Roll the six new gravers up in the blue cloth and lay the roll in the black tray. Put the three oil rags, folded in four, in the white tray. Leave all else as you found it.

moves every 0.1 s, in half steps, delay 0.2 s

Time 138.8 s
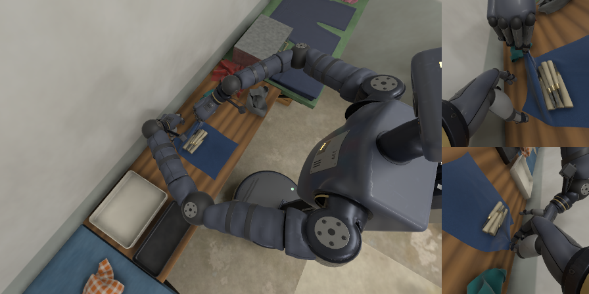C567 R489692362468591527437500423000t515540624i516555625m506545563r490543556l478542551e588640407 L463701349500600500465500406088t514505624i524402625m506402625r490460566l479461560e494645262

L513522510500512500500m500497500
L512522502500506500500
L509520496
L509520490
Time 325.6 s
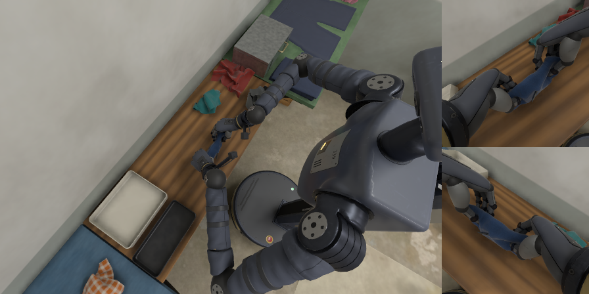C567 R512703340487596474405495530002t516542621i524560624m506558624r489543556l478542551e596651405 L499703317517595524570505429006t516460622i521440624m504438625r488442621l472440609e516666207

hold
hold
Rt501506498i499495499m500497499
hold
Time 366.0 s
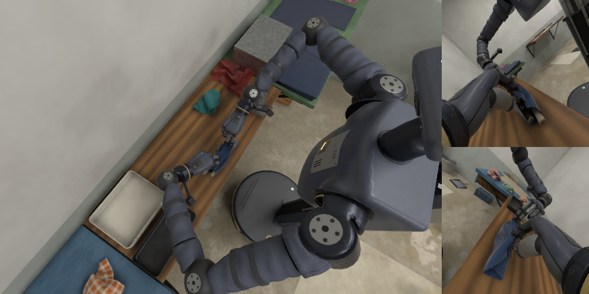C567 R523693334482594471452466419000t518545622i524557625m507554625r490543556l478542551e593619415 L507694308544585531430553452000t515456622i523445625m506445624r490458556l478459551e498648216

R510502493 L511508491500492500500
R516502491i497489496 L516512487498490501500
R519502488i497488496m499490495 L520516485500488500500
R520504487500502500500 L520520487500486500500
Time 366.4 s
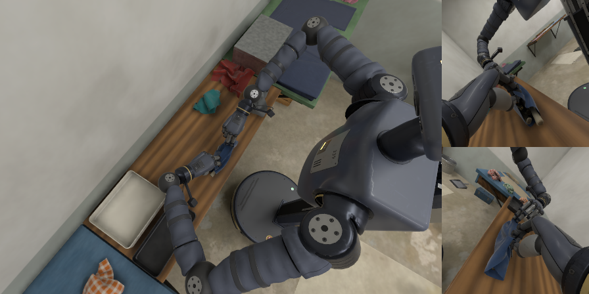C567 R524694333482594471452466419000t518545622i524557625m507555625r490543556l478542551e593618415 L508695307542585532432553449000t515456622i523445625m506445624r490458556l478459551e500648212

R523504488t500515493 L519518488500486500500
R521504489500504500500m498489495 L515516489500488500500
R519506489500506500500 L511514489500490500500
R512504493 L506510493m500508496
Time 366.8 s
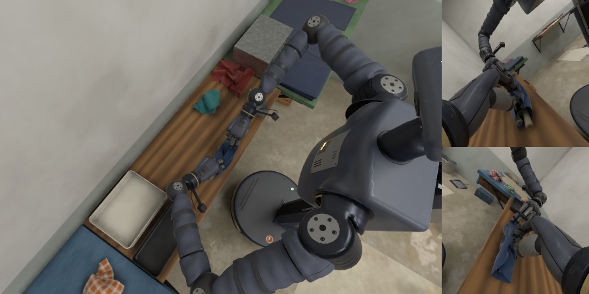C567 R529694330481594471451466420000t518545622i524557626m507555625r490543556l478542551e593616415 L513699304539585536438553442000t515456622i523445625m506445624r490458556l478459551e503648205

Ri498487495
hold
hold
hold
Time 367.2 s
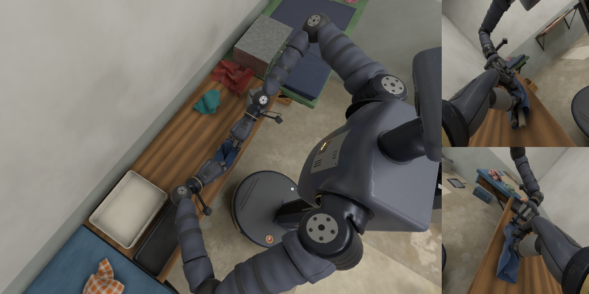C567 R531695329481594472449466421000t517545622i524557626m506554625r490543556l478542551e593616415 L514700304538585537440553441000t515455622i523445625m506445624r490458556l478459551e504648204

L499500498501498502500t503486494
Lt502493497i499505498m500504498r500501502l500501501
L501498497498498501500t501504501i500499500m500499500r500501504l501501503
L501496497t500512502i501494500m500495501r500501506l501502507
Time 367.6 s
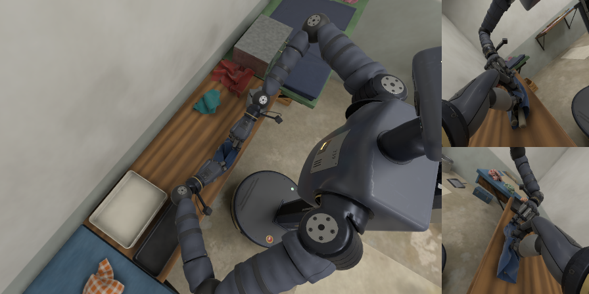C567 R531695329481594472449466421000t517545622i525557626m506554625r490543556l478542551e593616415 L514700304537585538440553440000t515456622i523445625m506444624r490458556l478459551e504648204

L501496497500496500500t500514503i501492501m500493501r500501505
Rt500516493 L503498497i501494501m500495501r500500502
L504500494500496500500t500507501i500495501m500495501r500500502l500500502
L505500491500494500500i500497500m500497500r500500502l500500502
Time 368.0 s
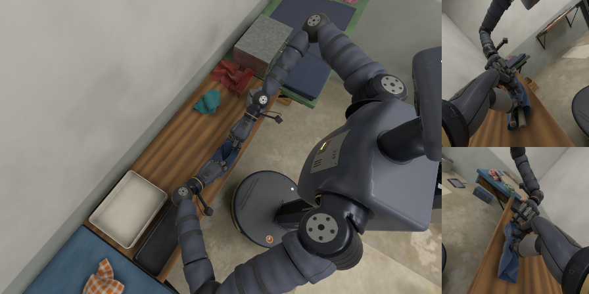C567 R531695329481594472449466421000t517545622i525556626m506553625r490543556l478542551e593616415 L514699303537585538441553439013t515467624i524438625m506438625r490459563l479461558e505647202

L504500485500492500500t500505500i500495500m500495500
L501502478500492500500t500502500i500498500m500498500r500500502
L495500474500492500500t500505500i500496500m500495500
L489500474500492500500t500503500m500497500r500501501
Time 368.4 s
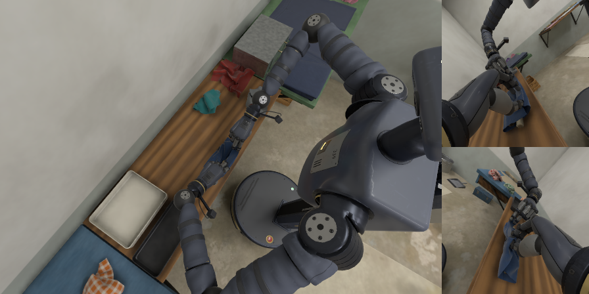C567 R531695329481594472449466421000t517545622i525556626m506553625r490543556l478542551e593616415 L515699300535585540444553436024t515473625i524434626m506434625r490459565l479461560e507645197

L483498475500490500500t500504500i500496500m500496500
L477496473500490500500
L472494471500490500500t501503500i500497500m500497500
L470494471502492499500t501503500i500497500
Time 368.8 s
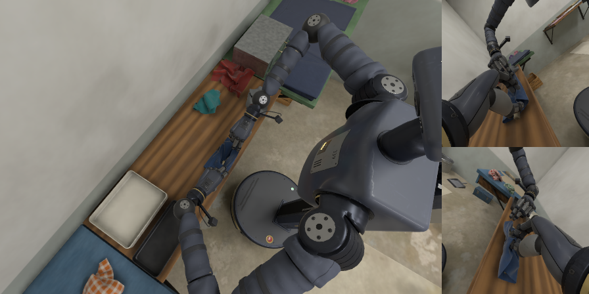C567 R531695329481594472449466421000t517545622i525556626m506553625r490543556l478542551e593616415 L512699295532585542449553432032t514476625i524430626m506430626r490460566l479461560e509642192

L475496478500494500500t500503500i500497500m500497500
L483498486500496500500
L490498491
L497498497500498500500t500501500
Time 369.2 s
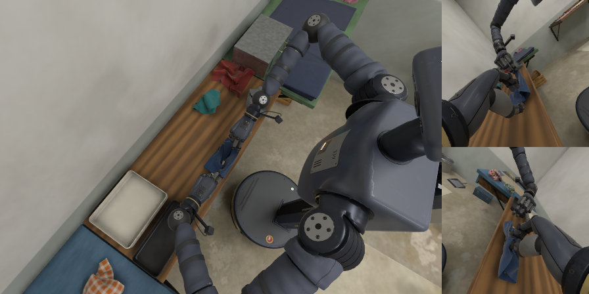C567 R531695329481594472449466421000t517545622i525556626m506553625r490543556l478542551e593616415 L506698289529585544453553429038t515480625i524426626m506426626r490460566l479461560e511639189

hold
hold
hold
hold
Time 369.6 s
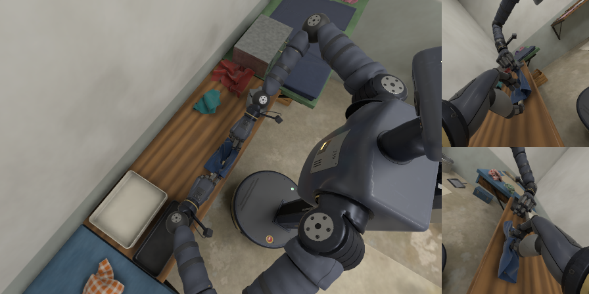C567 R531695329481594472449466421000t517545622i525556626m506553625r490543556l478542551e593616415 L505698288529585545454553429040t515481625i524426626m506426626r490460566l479461560e511639188

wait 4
L499504503502498499500
L496506506505496496500t500499500i500501500m500501500
L496508506507496495500
L496508506507496495500
L496508506506496498500
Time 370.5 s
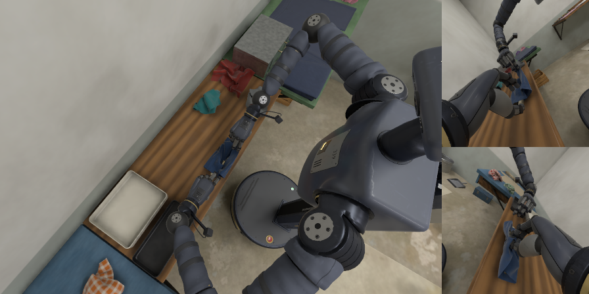C567 R531695329481594472449466421000t517545622i525556626m506553625r490543556l478542551e593616415 L505699289529583547456556430039t515480625i524426626m506426626r490460566l479461560e511641189

L497506508506496498500
L497506508506494498500
L497508508505494496500
L496508506506496498500
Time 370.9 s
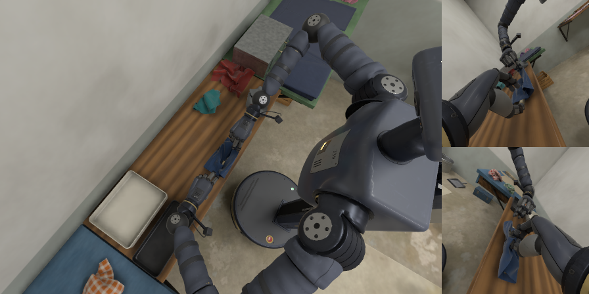C567 R531695329481594472449466421000t517545622i525556626m506553625r490543556l478542551e593616415 L504700291530580552460560431038t515480625i524427626m506426626r490460566l479461560e512643190

L496506506506496498500
L497506508506496498500t500499500i500501500m500501500
L498508510504496498500
L497508508504496498500
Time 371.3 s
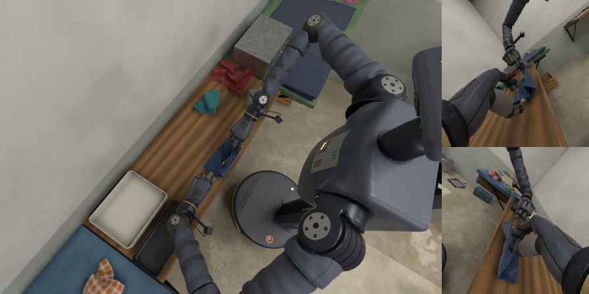C567 R531695329481594472449466421000t517545622i525556626m506553625r490543556l478542551e593616415 L503702293530577556464564432038t515480625i524427626m506427626r490460566l479461560e512646191

L499508507504496498500
L499506507504496498500
L499506507502496499500
L499506509
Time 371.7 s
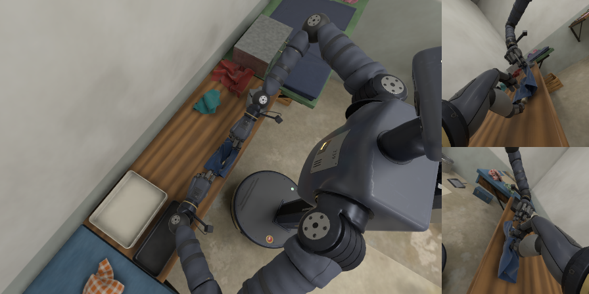C567 R531695329481594472449466421000t517545622i525556626m506553625r490543556l478542551e593616415 L502704295529575559467566433037t515479625i524428626m506427626r490460566l479461560e513648192

L499508509500498500500
L499506509502496499500t500499500i500501500m500501500
L499506509
L501506508500498500500
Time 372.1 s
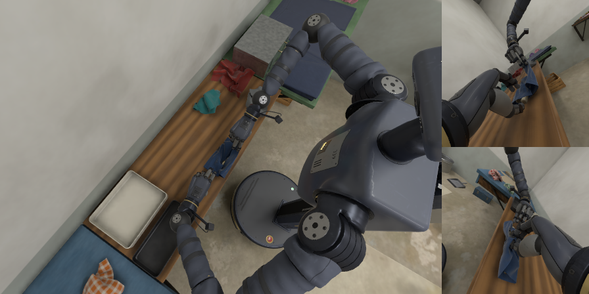C567 R531695329481594472449466421000t517545622i525556626m506553625r490543556l478542551e593616415 L502705297528575560468567432036t515479625i524428626m506427626r490460566l479461560e513650193

L501506508
L502506510500498500500
L502506510
L504506509500498500500
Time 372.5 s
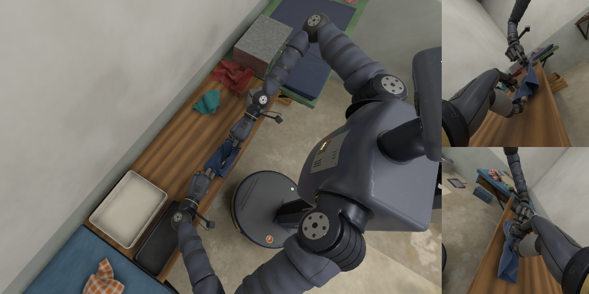C567 R531695329481594472449466421000t517545622i525556626m506553625r490543556l478542551e593616415 L502706299527574561470567432035t515478625i524429626m506428625r490460566l479461560e513651194

L504504509
L504502509
L504500509
L507500510
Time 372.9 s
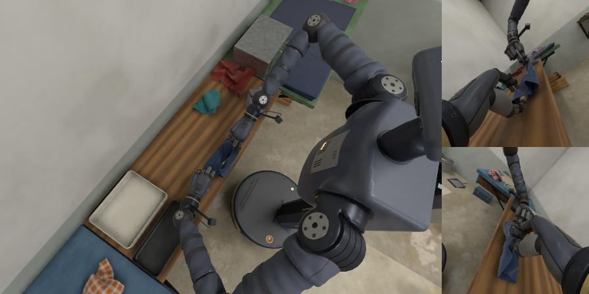C567 R531695329481594472449466421000t517545622i525556626m506553625r490543556l478542551e593616415 L503707301527574562470567432035t515478625i524429626m506428625r490460566l479461560e513653195

L508500509
L508498508
L506498508
L507500510
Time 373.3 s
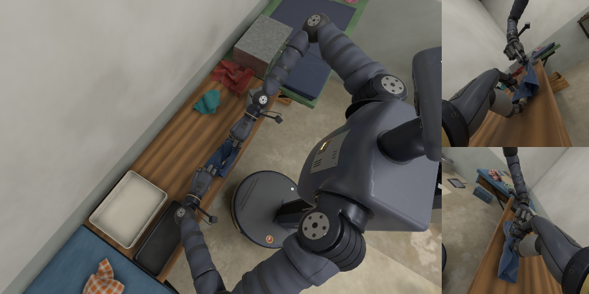C567 R531695329481594472449466421000t517545622i525556626m506553625r490543556l478542551e593616415 L504708303527574562470567432035t515478625i524429626m506428625r490460566l479461560e513653196

L507500510
L506500508
L506500508
L508500509
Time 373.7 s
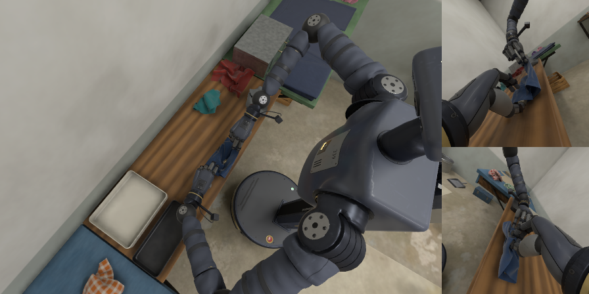C567 R531695329481594472449466421000t517545622i525556626m506553625r490543556l478542551e593616415 L505707305526574562470567432035t515478625i524429626m506428625r490460566l479461560e513654197

L508500509
L506500508
L506500508
L507498510
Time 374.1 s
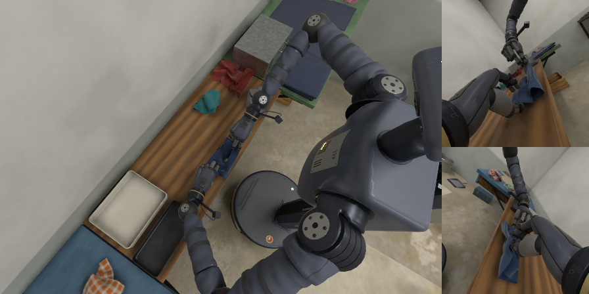C567 R531695329481594472449466421000t517545622i525556626m506553625r490543556l478542551e593616415 L507708307526574561470567432035t515478625i524429626m506428625r490460566l479461560e513655198

L505498507
hold
hold
hold
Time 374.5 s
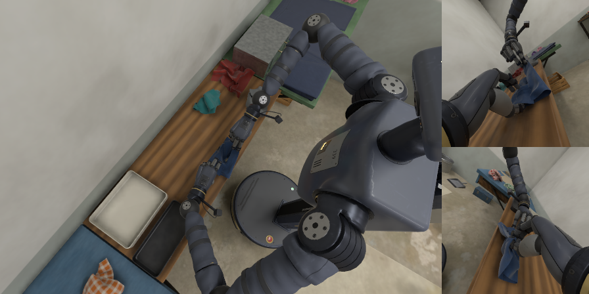C567 R531695329481594472449466421000t517545622i525556626m506553625r490543556l478542551e593616415 L508707309527574562470567432035t515478625i524429626m506428625r490460566l479461560e512655198

hold
hold
L498500496500498500500
R504500498 L489500485
R510500498 L479498472500498500500
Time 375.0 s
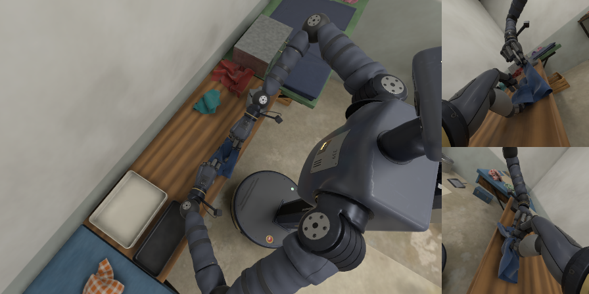C567 R531695329481594472449466421000t517545622i525556626m506553625r490543556l478542551e593616415 L508707308526574562471567432035t515478625i524429626m506428625r490460566l479461560e513655198

R512502497 L474498465500496500500
R512502497 L479496466500494500500t500501500i500499500m500499500
R514502496 L489490474496490500500
R515504496 L498484481491488499500t500502500i500497500m500498500
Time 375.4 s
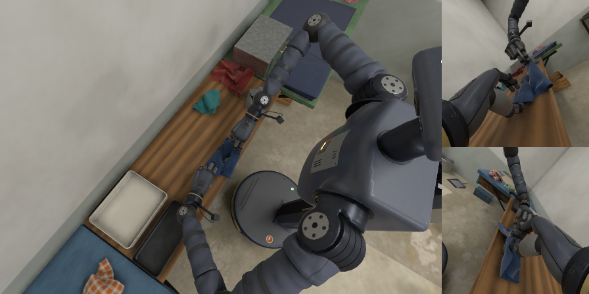C567 R533696329481594472449466421000t517545622i525556626m506553625r490543556l478542551e594616415 L503707302525574562472567431035t515478625i524429626m506428625r490460566l479461560e514652194

R515506496498500501500 L506478484484484498500
R516506497496500502500 L511474485479480496500t500503500i500497500m500497500
R516506497496500502500 L513474486476478495500t500502500
R514506498 L517474488476478495500t500503500i500498500m500497500
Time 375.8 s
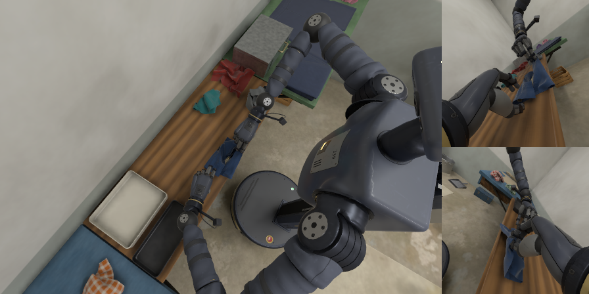C567 R536697328480594471449465421000t517545622i525556626m506553625r490543556l478542551e596618416 L503703298519580557481560422039t515480625i524426626m506426626r490460566l479461560e515643187

R512506497498500501500 L516478491479478492500
R512504497496500502500 L515484494482478488500t500502500i500498500m500498500
R512504497 L518490497484476487500
R513506499496500502500 L520492502486476487500t500502500i500498500m500499500
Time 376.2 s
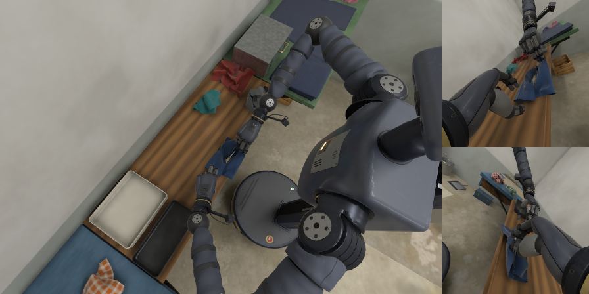C567 R539698327479593469449463422000t517545622i525556626m506553625r490543556l478542551e600621417 L506699295515588546499546411045t515483625i524424626m506423626r490460566l479461560e513632183

R508504499 L518494506491482489500
R504502500 L511496504494488492500
L511496504497492493500
R504502498 L515496509499494492500
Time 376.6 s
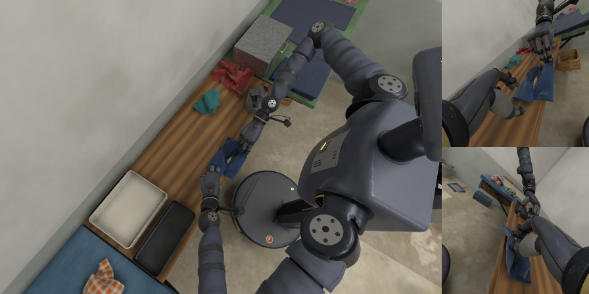C567 R541699327479592467450461423000t517545622i525556626m506553625r490543556l478542551e602624417 L510697295516590540518537409048t515485625i524422626m506422626r490460566l479461560e509625185

R504502498499500503500 L514498507497492493500e461452536
R504502500 L506498498493490494500t500501500i500499500m500499500e462442538
L505496496493490494500
R504500498 L508500499495490493500
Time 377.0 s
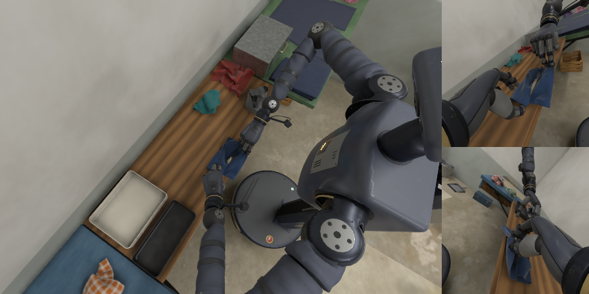C567 R542699326478592467450460423000t517545622i525556626m506553625r490543556l478542551e604625417 L513696297518590540524535410048t515485625i524422626m506422626r490460566l479461560e503616191

L506502498496494495500
hold
hold
R501500502 L501500502500500500500
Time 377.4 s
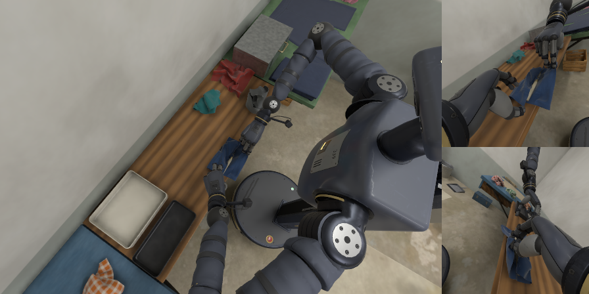C567 R542699326478592467450460423000t517545622i525556626m506553625r490543556l478542551e604625417 L513696296519590538531531410050t515486625i524421626m506421626r490460566l479461560e500612194

hold
R498498501 L500500500500502500500t500499500i500501500
R492494501 L498500496503508503500
R488492503 L495498493505512507500m500501500
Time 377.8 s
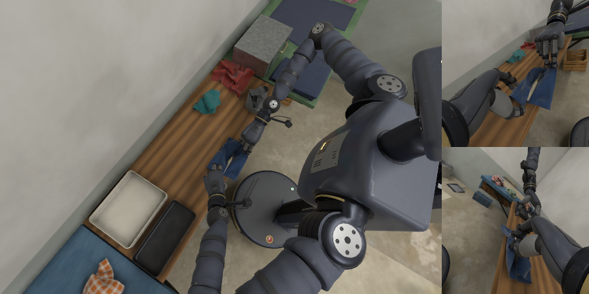C567 R542699327478592467450460423000t517545622i525556626m506553625r490543556l478542551e604625417 L514696296520590538531531410050t515486625i524421626m506421626r490460566l479461560e500612194

R491492504 L497498493505512507500t500499500i500501500
R491492504 L494500492502510506500e536544463
R491494504502500499500 L492502492502510506500e536544467
R491494504 L494498492502510506500e533538475
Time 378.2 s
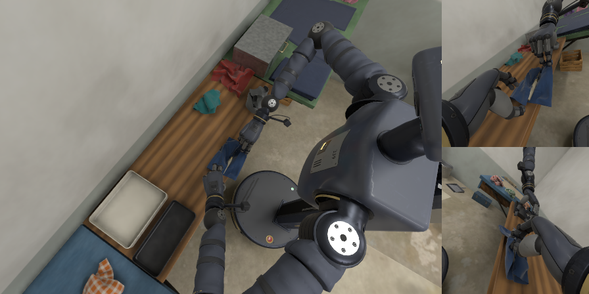C567 R540698327478592467450460423000t517545622i525556626m506553625r490543556l478542551e603624417 L513696295519590539521535409048t515485625i524422626m506422626r490460566l479461560e507620186

R487492506501500497500 L493498490506512508500t500499500i500501500m500501500e530530478
R481488506 L490498487507520512500e525526483
R477488508502500499500 L491498489511524511500t500497499i500502499m500502499
R476490510504500498500 L492498492513524510500t500499500i500501500m500501500
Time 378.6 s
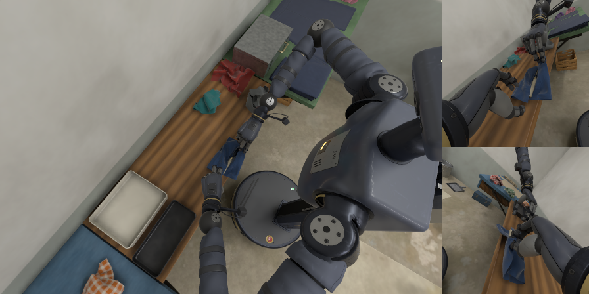C567 R537696328479592468450461423000t517545622i525556626m506553625r490543556l478542551e601621417 L511696292518590539511538408047t515484625i524423626m506423626r490460566l479461560e514627181

R477490512 L494500496513526510500t500497500i500502500m500502500
R477492512502500499500 L497504497513528510500t500500501i500501500m500501500
R476494515502498499500 L498506496515528509500t500499500
R474494515502498499500e495502498 L498508496516528506500
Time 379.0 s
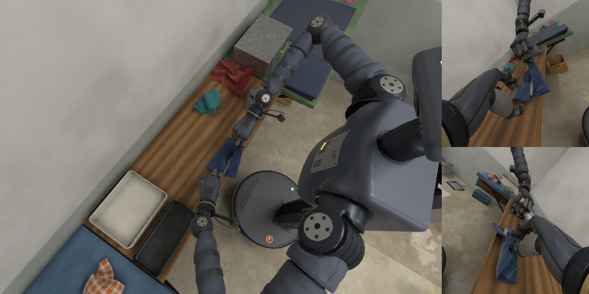C567 R532694331480593469449463422000t517545622i525556626m506553625r490543556l478542551e598618416 L510696291519588544489546412042t515482624i524424626m506424625r490460566l479461560e515631181

R475496513e492500497 L498508496516526506500
R477496512504500498500e492500497 L498510496513524505500
R481496511504498498500e492500497 L498510496512522502500i500501500m500501500
R486498508 L501508497509516501500
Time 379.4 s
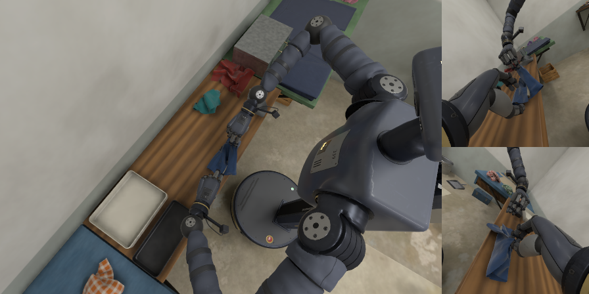C567 R526693334480593470450465421000t517545622i525556626m506553625r490543556l478542551e596618416 L509698290524584550469555422041t515481624i524425625m506425625r490460566l479461560e514637184

R492498506 L500504500504510500500
hold
hold
R500498500
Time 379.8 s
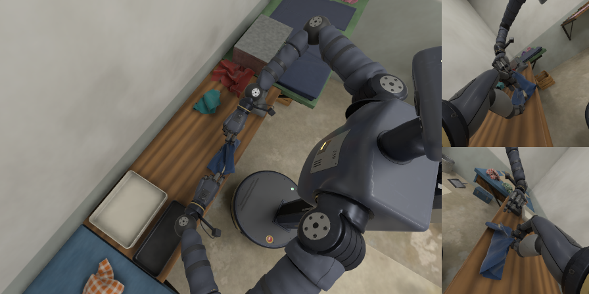C567 R523692335481594471450466420000t517545622i525556626m506553625r490543556l478542551e595619415 L509699290529581551461559429040t515481624i524426625m506426625r490460566l479461560e513640187

hold
hold
R500500500
hold
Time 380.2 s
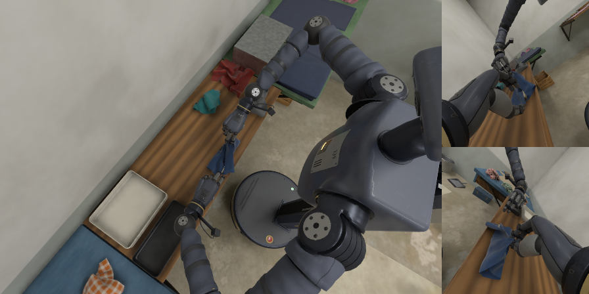C567 R523692335481594471450466420000t517545622i525556626m506553625r490543556l478542551e595618415 L509699290529581551461559429040t515481624i524426625m506426625r490460566l479461560e513640187

Li500499500m500499500
R504500498 L504500498504496498500
R509500496 L508502494507490497500t500501500
R513502494 L514504492509484496500i500499500m500499500
R517502493498502501500 L518504490513478494500
R522504491 L521506489517476493500t500501500i500499500m500499500
